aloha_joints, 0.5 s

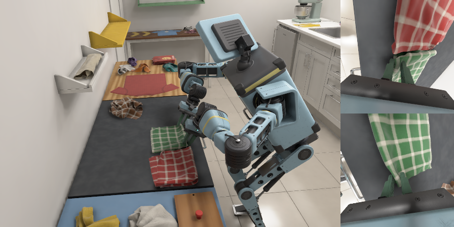R joints 122 21 -93 122 58 -87 11, 467 -14 830, 47 10 -88, 88 1 47, 18. L joints 111 52 -81 137 -123 85 -7, 458 170 829, 46 -12 -88, 89 1 46, 19. Torso joints 305. Base. Camera 582 1317 1600, -4 -88 -46, -100 6 -4
[1.930, 0.911, -1.422, 2.399, -2.149, 1.481, -0.115, 0.17, 2.130, 0.362, -1.630, 2.134, 1.015, -1.527, 0.192, 0.17, 0.305, 0.000, 0.000, 0.000]

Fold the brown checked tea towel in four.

[1.991, 0.891, -1.357, 2.338, -1.905, 1.533, -0.162, 0.23, 2.155, 0.365, -1.540, 2.076, 1.232, -1.546, 0.111, 0.24, 0.305, 0.000, 0.000, 0.000]
